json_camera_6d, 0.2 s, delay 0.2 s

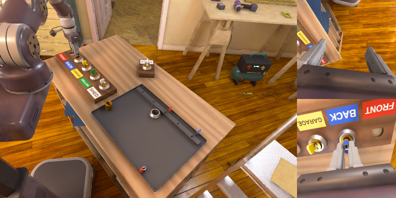R -431 -287 1054, -7 65 75, -67 -59 45, 14. L -633 -218 728, -7 65 76, -99 4 -13, 94. Base. Camera 1555, 7 -65 -76
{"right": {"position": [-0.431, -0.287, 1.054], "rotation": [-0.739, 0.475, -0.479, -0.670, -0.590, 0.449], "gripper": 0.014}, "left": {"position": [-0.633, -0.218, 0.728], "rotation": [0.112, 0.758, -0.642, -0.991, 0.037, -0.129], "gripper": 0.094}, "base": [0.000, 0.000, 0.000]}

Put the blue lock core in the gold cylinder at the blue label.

{"right": {"position": [-0.431, -0.285, 1.056], "rotation": [-0.739, 0.473, -0.481, -0.670, -0.595, 0.444], "gripper": 0.006}, "left": {"position": [-0.633, -0.218, 0.728], "rotation": [0.112, 0.759, -0.641, -0.991, 0.037, -0.129], "gripper": 0.094}, "base": [0.000, 0.000, 0.000]}
